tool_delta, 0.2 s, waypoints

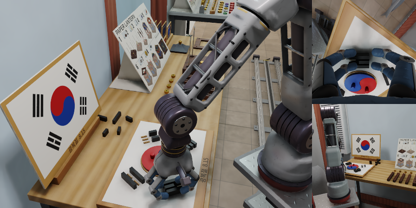R 44 628 508, 1 100 0, -94 1 -33, 32, tips 18 -24 131, 18 25 131, -18 24 131, -18 -25 131. Base. Camera 666, 0 57 82, 100 0 0

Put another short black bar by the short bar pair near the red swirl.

R473506484500500503489t500506500i500495500m500495500r500505500 B500500500
